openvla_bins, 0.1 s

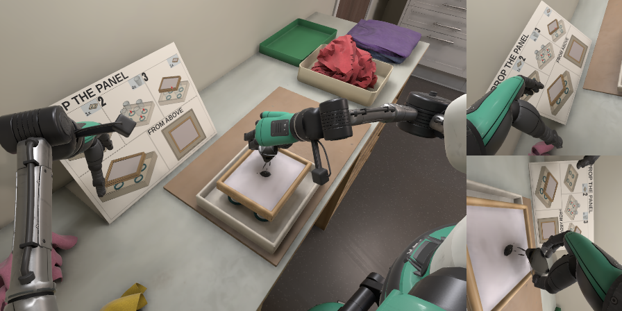R 86 -28 734, 4 13 99, -100 -5 5, 42, tips 16 18 124, 24 75 125, 7 75 125, -10 43 56, -22 42 51. L -255 22 593, -1 68 74, 19 72 -66, 96, tips 15 12 123, 21 -106 124, 4 -106 125, -13 -107 122, -28 -104 102. Camera 666, 2 -68 -73

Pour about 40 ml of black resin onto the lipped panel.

128 128 128 131 128 128 72 128 128 128 128 128 128 128 128 128 128 128 128 128 128 128 128 128 128 128 128 128 255 128 128 128 128 128 128 128 128 128 128 128 128 128 128 128
